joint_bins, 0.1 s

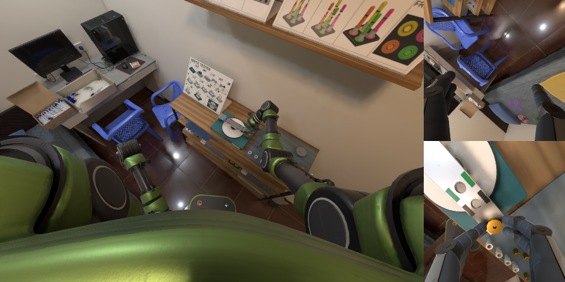R joints 6 29 54 34 -100 65, 607 -216 123, 1 -3 -100, 35 -93 4, 26, tips 0 -22 145, 12 21 146, -12 21 146. L joints 35 -18 124 -26 -106 -32, 327 461 215, 42 39 -82, -90 5 -44, 126, tips 0 75 145, 12 -74 147, -12 -74 147. Torso joints 816. Base. Camera 96 5 981, 44 4 -90, 8 -100 0

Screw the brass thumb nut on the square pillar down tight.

128 128 128 128 128 128 10 128 126 128 128 130 127 128 130 127 128 128 128 128 128 128 255 128 128 128 128 128 128 128 128 128 128 128 128 128
